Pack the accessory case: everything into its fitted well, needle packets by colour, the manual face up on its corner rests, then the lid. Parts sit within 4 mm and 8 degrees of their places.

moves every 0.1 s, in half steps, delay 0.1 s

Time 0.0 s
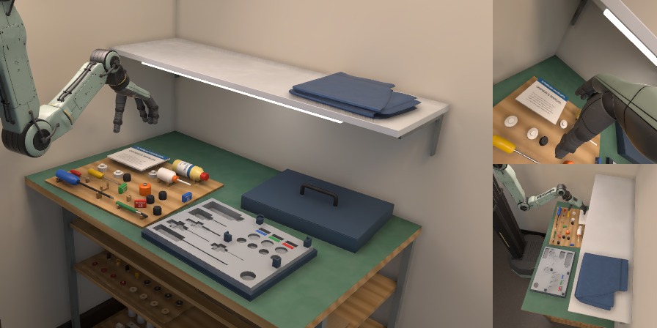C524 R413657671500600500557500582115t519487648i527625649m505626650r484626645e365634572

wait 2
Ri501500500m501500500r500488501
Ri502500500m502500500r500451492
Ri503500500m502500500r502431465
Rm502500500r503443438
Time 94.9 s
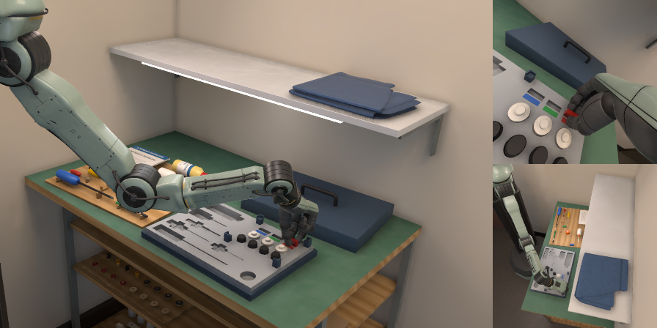C524 R543695567500600501565500576011t519540648i531571650m508570650r486552568e442653544

Rt500497500i500502500
R500498500i500501500
R497478501t500495500i500504500m500504500r500499502
R492456504500502500500i500504500m500505500r500498506
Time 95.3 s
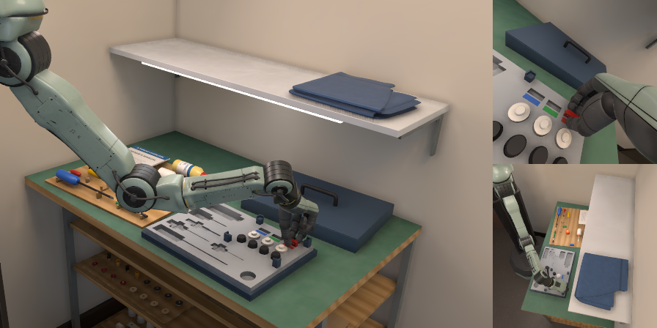C524 R542695567500600501565500576016t519537648i531573650m508572650r486552568e442653544

R476448518501512498500t500499500r500497508
R459452533504522498500r500498508
R445468543504528498500i500501500r500499505
R435488551504532498500r500500503
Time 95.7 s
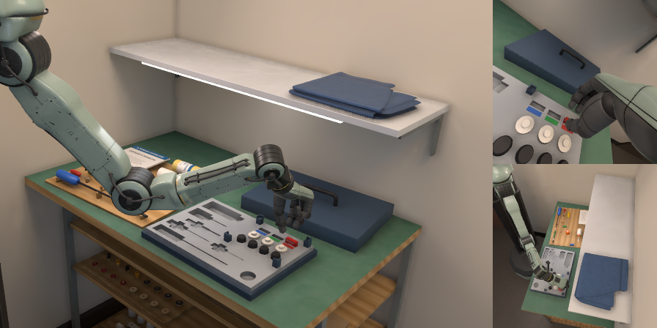C524 R536684572502600503573497568022t519535648i531577650m508577650r486548577e434659548

R430500555504536498500
R430502555504536498500r500500501
R431500553505536496500
R431502553505536496500
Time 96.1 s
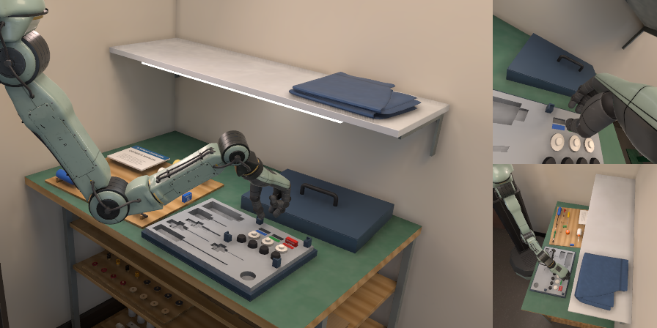C524 R521683583506600505589493546023t519535648i531577650m508577650r486548579e416670554

R430502555507534497500
R430502555506534499500
R431502553504536498500
R431500553504536498500
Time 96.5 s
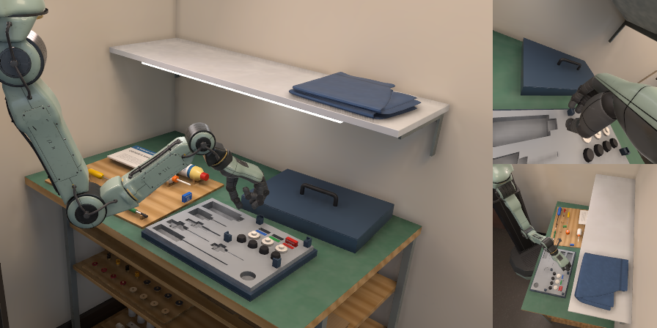C524 R506684595510599507598489519023t519535648i531577650m508577650r486548579e400675558

R430500555505534496500
R430502555505534496500
R431502553504536498500
R433500554504536498500
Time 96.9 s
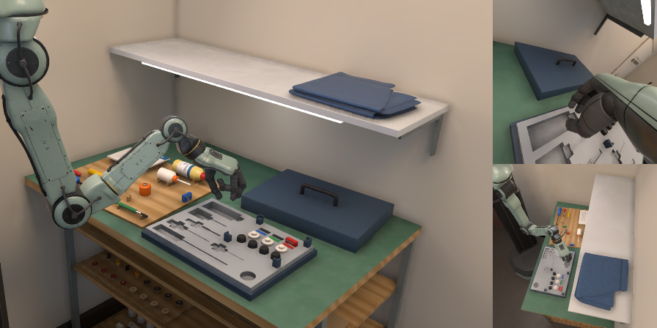C524 R491683607516598507598485491023t519535648i531577650m508577650r486548579e391677560

R432502556504534498500
R430502555506534499500
R430502555506536499500
R432502556506536499500
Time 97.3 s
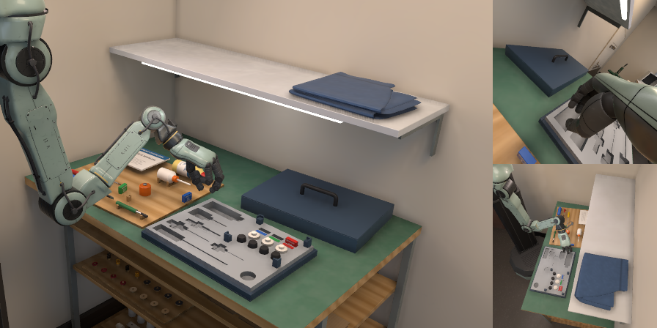C524 R478683617520598506593483468023t519535648i531577650m508577650r486548579e388677564

R435508555503534499500
R437514552503532499500
R453526538503524502500
R477536521502512504500
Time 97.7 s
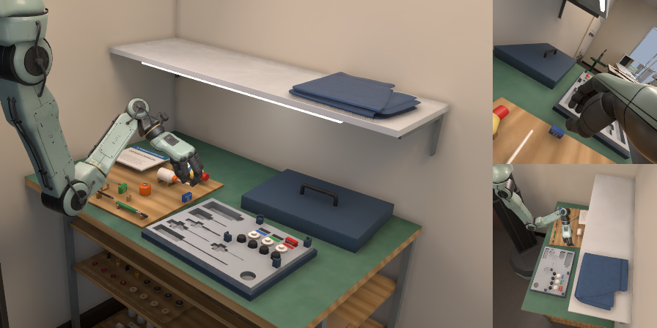C524 R463685629525597504580481444023t519535648i531577650m508577650r486548579e387675572

R494530506501504503500
R499514502
hold
hold
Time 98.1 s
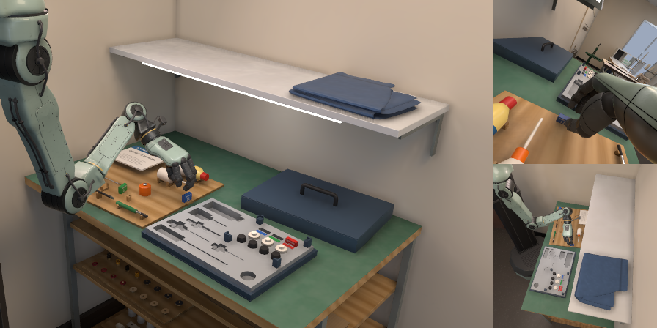C524 R460690632525597503577482439023t519535648i531577650m508577650r486548579e386675574

hold
R506506499502498504500
R512512501504494508500
R514518500506492509500
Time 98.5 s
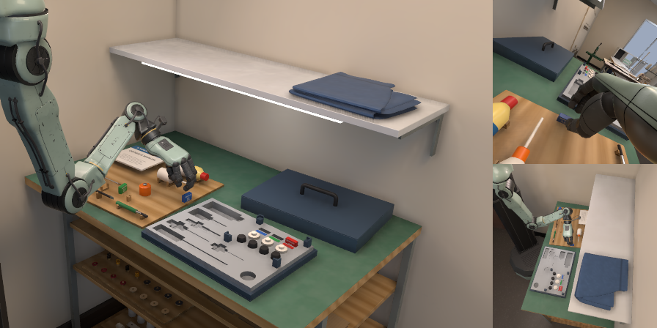C524 R460691632523597504578484439023t519535648i531577650m508577650r486548579e387675574

R514524500506492509500
R509526501506494506500
R504524501
R500516500
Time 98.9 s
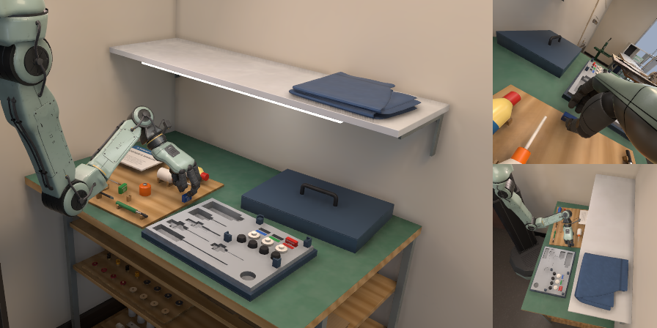C524 R463696632517598509582491443023t519535648i531577650m508577650r486548579e387675571

hold
R498500499
hold
hold
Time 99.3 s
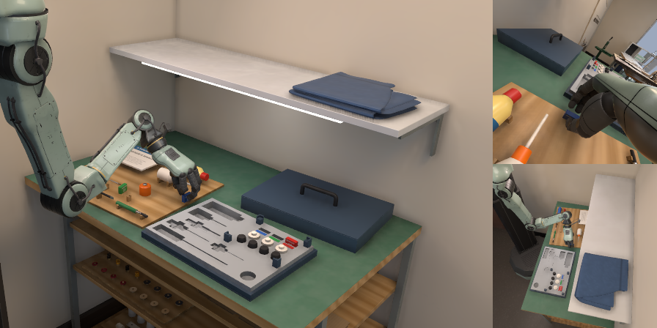C524 R463698632517598510582492443023t519535648i531577650m508577650r486548579e387676570

hold
R500504500t500502500i500497500m500497500
R500508500t500504500i500496500m500495500
R500506500i500496500
R500502500t500503500i500495500m500495500
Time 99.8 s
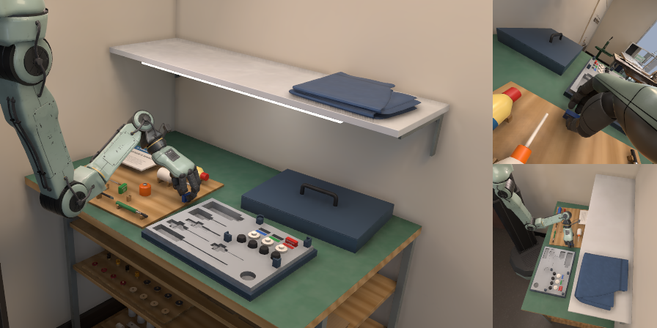C524 R463699632517598510582491443018t519537648i531575650m508574650r486548579e387676570

Rt500503500i500495500m500495500
Ri500495500m500495500
Rt500500501i500495500m500495500
Rt500501500i499499500m500499500
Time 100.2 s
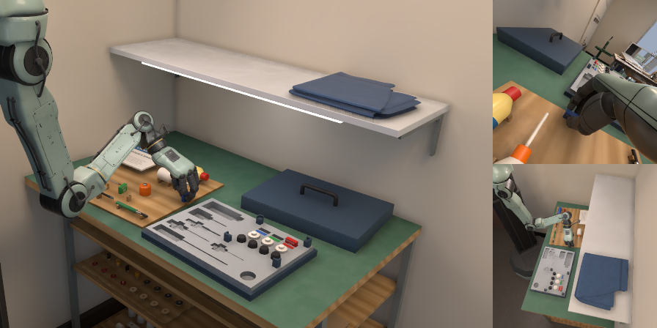C524 R463699632517598510582491443010t519540649i531569650m508568650r486548579e386676570

R500498500t501506498i499499499m500499498r500500499
R500492500t501511497i499498499m500498498r500500496
R500476500t501510497i499496498m500496498
R504458498500498500500i499495498m500495498r500500496
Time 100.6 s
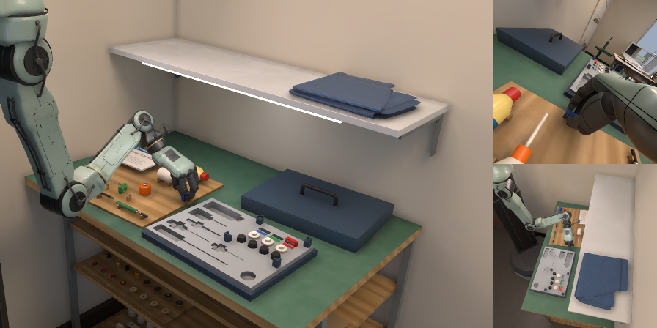C524 R463698632517598510582492443008t519541648i531569650m508568649r486548578e387676570

R515436488501492498500t501509497r500500497
R527424477502484497500m499495498r500500497
R539444466504474498500r500501497
R548474457505466496500
